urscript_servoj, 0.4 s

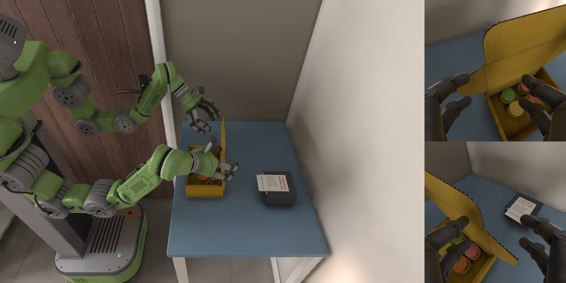R joints 7 18 72 50 74 -115 101, 685 -124 233, 65 51 -57, 62 -79 0, 69, tips 19 -43 147, 18 42 147, -18 43 147, -18 -43 147. L joints -4 8 78 61 61 -126 122, 638 92 216, 66 -32 -67, -44 -90 0, 69, tips 19 43 147, 18 -43 147, -18 -42 147, -18 43 146. Torso joints 527. Base. Camera 626 -654 852, 2 71 -70, 100 -1 2
servoj([0.1208, 0.3100, 1.2543, 0.8773, 1.2841, -1.9989, 1.7599]) # right
rq_move(115) # right
set_thumb([0.019, -0.043, 0.147]) # right
set_index([0.018, 0.042, 0.147]) # right
set_middle([-0.018, 0.043, 0.147]) # right
set_ring([-0.018, -0.043, 0.147]) # right
servoj([-0.0619, 0.1323, 1.3694, 1.0630, 1.0681, -2.1986, 2.1308]) # left
rq_move(115) # left
set_thumb([0.019, 0.043, 0.147]) # left
set_index([0.018, -0.043, 0.147]) # left
set_middle([-0.018, -0.042, 0.147]) # left
set_ring([-0.018, 0.043, 0.146]) # left
set_torso([0.527])
set_base([0.000, 0.000, 0.0000])

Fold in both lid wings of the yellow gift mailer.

servoj([0.1212, 0.3086, 1.2562, 0.8781, 1.2851, -2.0005, 1.7612]) # right
rq_move(114) # right
set_index([0.018, 0.043, 0.147]) # right
set_middle([-0.018, 0.044, 0.147]) # right
servoj([0.0862, 0.3181, 1.2189, 0.9489, 1.2624, -2.0468, 1.8361]) # left
rq_move(114) # left
set_thumb([0.018, 0.042, 0.146]) # left
set_index([0.018, -0.043, 0.146]) # left
set_middle([-0.018, -0.043, 0.147]) # left
set_base([0.000, 0.000, -0.0001])
